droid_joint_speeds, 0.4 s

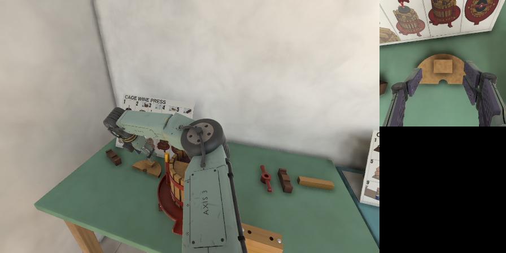R joints -9 107 -108 71 -93 79 90, 786 409 100, 42 -7 -91, -17 -99 0, 70. Torso joints 612. Base. Camera 242 27 616, 82 26 -51, 30 -95 0

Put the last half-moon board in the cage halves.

[-0.03, -0.16, -0.11, -0.08, -0.12, -0.15, 0.02, 0.49, 0.000, 0.000, 0.000, 0.000]
